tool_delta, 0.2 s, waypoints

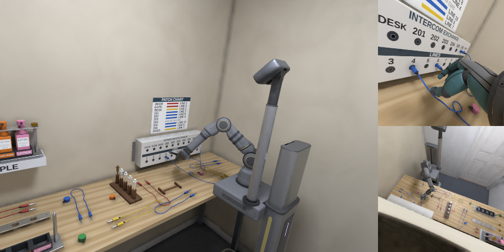R -19 650 1444, -37 83 42, 30 -32 90, 15, tips 13 20 105, 13 59 106, 6 36 62. Base. Camera 777, 3 26 96, 99 -11 0

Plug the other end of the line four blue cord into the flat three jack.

R478499486504488460499t500500500i500500500m500500500 B500500500
